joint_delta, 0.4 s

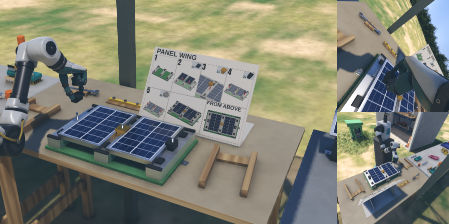R joints 38 12 102 -8 -103 2, 541 -363 167, -6 -23 -97, 97 -26 0, 22, tips 15 21 125, 14 71 125, 6 45 62, -10 43 56, -22 42 51. Torso joints 340. Base. Camera -724 -922 811, 87 16 -47, 19 -98 2

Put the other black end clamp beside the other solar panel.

R490489489490520503485t501515497i503485497m500499501r500499500l501500500 B500500500
